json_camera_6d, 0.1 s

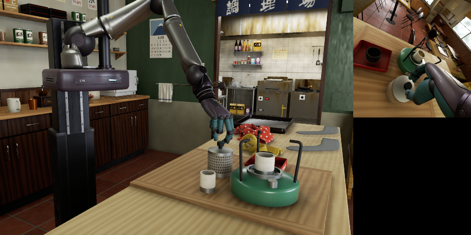R 147 71 936, -2 98 18, 59 15 -79, 29, tips 15 27 124, 24 71 125, 6 71 125, -10 40 65, -22 39 59. Base. Camera 368, 1 -98 -17
{"arm": {"position": [0.147, 0.071, 0.936], "rotation": [0.807, -0.092, 0.583, 0.590, 0.152, -0.793], "gripper": 0.029, "thumb": [0.015, 0.027, 0.124], "index": [0.024, 0.071, 0.125], "middle": [0.006, 0.071, 0.125], "ring": [-0.010, 0.040, 0.065], "little": [-0.022, 0.039, 0.059]}, "base": [0.000, 0.000, 0.000]}

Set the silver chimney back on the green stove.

{"arm": {"position": [0.147, 0.085, 0.940], "rotation": [0.807, -0.092, 0.583, 0.590, 0.152, -0.793], "gripper": 0.018, "thumb": [0.015, 0.028, 0.124], "index": [0.024, 0.061, 0.126], "middle": [0.006, 0.061, 0.126], "ring": [-0.010, 0.040, 0.066], "little": [-0.022, 0.039, 0.060]}, "base": [0.000, 0.000, 0.000]}
